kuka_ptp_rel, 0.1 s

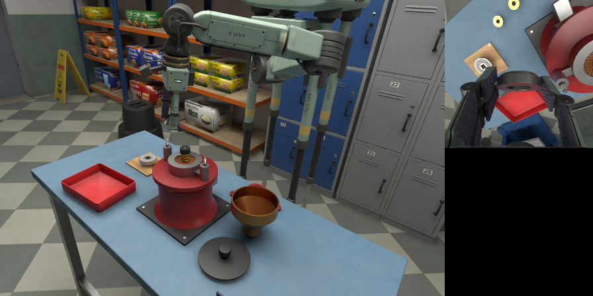R joints -57 108 78 103 65 91 -16, 703 -13 219, 2 -14 -99, 55 83 -11, 56. Torso joints 607. Camera 1177 531 512, -70 -54 -47, -63 78 5

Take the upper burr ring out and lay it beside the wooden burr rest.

PTP_REL {A1 -1.90, A2 -2.20, A3 0.46, A4 4.17, A5 3.16, A6 -3.80, A7 0.46}
GRIP(47.1)
